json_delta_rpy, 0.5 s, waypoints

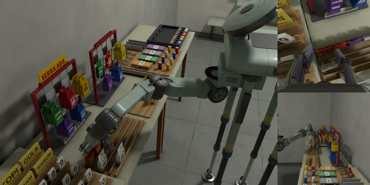R 744 485 903, 46 -20 -87, -40 -92 0, 61. Base. Camera 369 1159 1729, 18 -79 -59, -97 -23 0

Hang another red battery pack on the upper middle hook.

{"arm": {"position": {"x": 10.5, "y": -0.7, "z": -39.3}, "rotation": {"roll": -0.1, "pitch": 0.0, "yaw": 4.5}}}
